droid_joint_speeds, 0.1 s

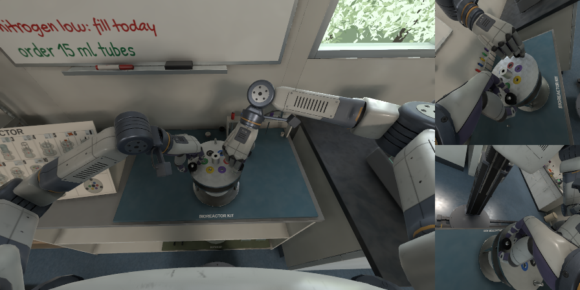R joints 84 34 -90 99 121 -82 -84, 419 -71 985, 0 0 -100, -82 57 0, 22, tips 15 21 125, 15 72 126, 6 43 74, -10 41 66, -21 39 60. L joints 46 45 -50 131 60 -77 15, 418 81 986, 0 0 -100, -56 83 0, 21, tips 15 -21 124, 15 -72 126, 7 -43 74, -10 -40 66, -22 -39 60. Torso joints 727. Base. Head 0 50. Camera 127 0 1434, 64 0 -77, 0 -100 0

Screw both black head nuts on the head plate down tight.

[-0.01, 0.00, 0.01, 0.00, 0.00, -0.01, -0.01, 0.78, 0.000, 0.000, 0.000, 0.000, 0.000, 0.000, 0.000, 0.000, 0.000, 0.000, 0.000, 0.000, 0.000, 0.000, 0.000, -0.01, 0.01, 0.03, 0.01, 0.01, 0.02, 0.06, 0.78, 0.000, 0.000, 0.000, 0.000, 0.000, 0.000, 0.000, 0.000, 0.000, 0.000, 0.000, 0.000, 0.000, 0.000, 0.000, 0.000, 0.000, 0.000, 0.00, 0.00, 0.00]
